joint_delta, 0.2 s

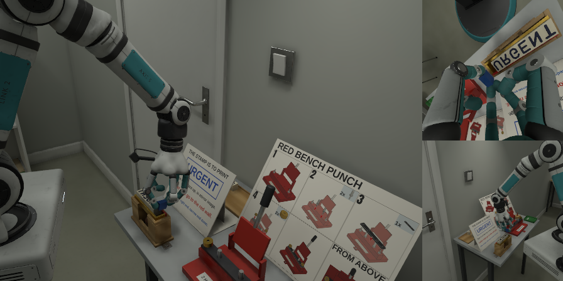R joints -24 17 122 -9 52 13, 425 128 125, -13 -19 -97, 94 28 -18, 16, tips 0 -36 147, 25 -8 108, 7 1 141, -5 1 141, -24 -8 107. Torso joints 642. Base. Camera 322 -639 687, 25 86 -44, 96 -27 2

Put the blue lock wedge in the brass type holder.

R489506502505504447498t500505496i500500500m491495493r509496494l500500500 B500500500
